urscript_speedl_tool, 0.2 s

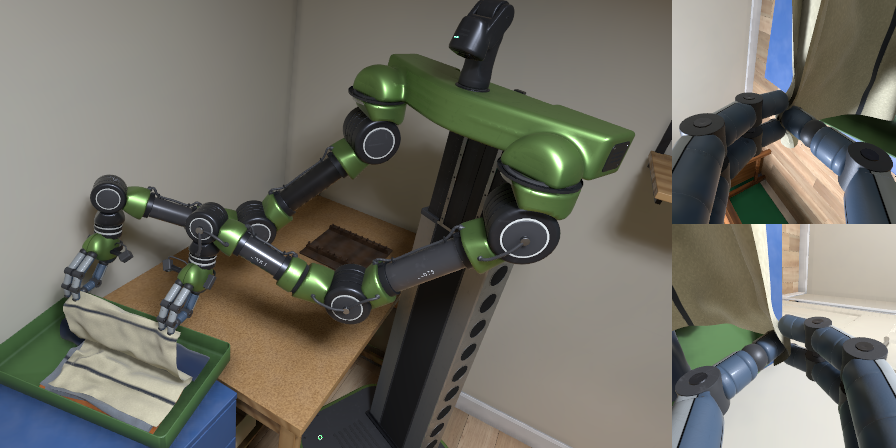R -495 732 772, -28 60 -75, -22 -80 -56, 0, tips 0 -7 146, 12 5 147, -12 4 146. L -265 731 699, -32 63 -70, 23 77 59, 0, tips 0 7 146, 12 -6 147, -12 -5 147. Base. Camera 939, 7 52 85, 99 -13 0

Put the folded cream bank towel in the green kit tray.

speedl(in_tool([0.002, -0.001, 0.067, 0.02, -0.01, -0.02]), a=5) # right
rq_move(255) # right
set_thumb([0.000, 0.000, 0.000]) # right
set_index([0.000, 0.000, 0.000]) # right
set_middle([0.000, 0.000, 0.000]) # right
speedl(in_tool([-0.008, -0.004, 0.066, -0.06, 0.00, 0.00]), a=5) # left
rq_move(255) # left
set_thumb([0.000, 0.000, 0.000]) # left
set_index([0.000, 0.000, 0.000]) # left
set_middle([0.000, 0.000, 0.000]) # left
set_base([0.000, 0.000, 0.00])
